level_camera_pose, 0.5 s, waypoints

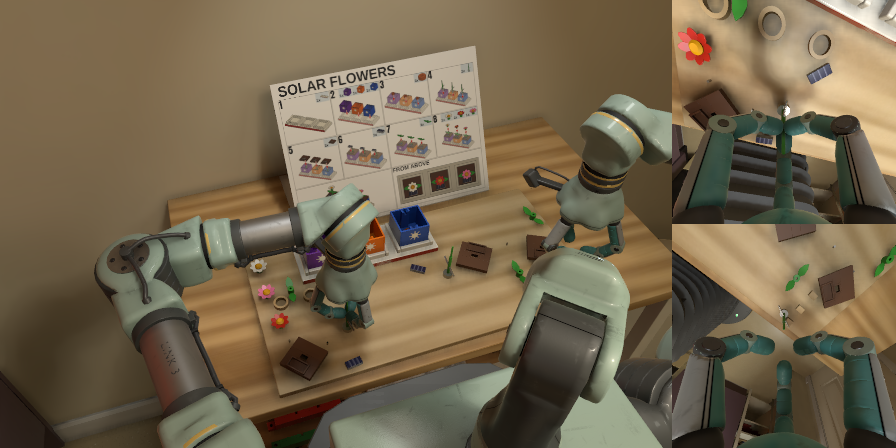R 357 700 596, 0 100 0, 89 0 46, 24, tips 0 -20 133, 17 10 133, -17 10 133. L -4 791 540, 1 100 0, 40 -1 92, 2, tips 0 9 132, 9 -5 132, -7 -4 133. Base. Camera 847, -2 73 69, 100 3 0
R589675399500600500589500546024t500500500i500500500m500500500 L499698385501600500540499592002t500500500i500500500m500500500 B500500500

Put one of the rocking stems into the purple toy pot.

L499696386501600500540499592000t500498498i498501499m503502498
